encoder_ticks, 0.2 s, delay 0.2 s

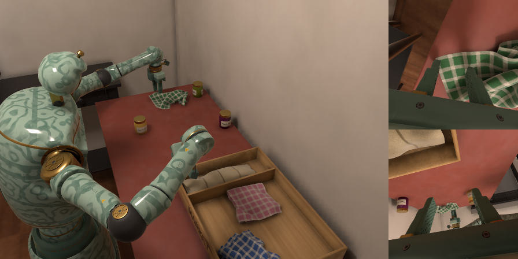R joints 123 67 -93 104 -74 90 100, 494 -229 182, -1 66 -75, -100 0 0, 60. L joints 79 52 -40 65 114 -136 -112, 591 492 26, 1 -1 -100, 27 -96 1, 42. Torso joints 197. Base. Camera 239 -1020 906, 28 75 -60, 93 -35 -1
3443,2811,994,3236,1206,3074,3191,60,2944,2637,1591,2784,3343,502,778,42,197,0,0,2048

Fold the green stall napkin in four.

3443,2811,994,3236,1206,3074,3191,60,2966,2638,1560,2766,3338,523,960,42,197,0,0,2048
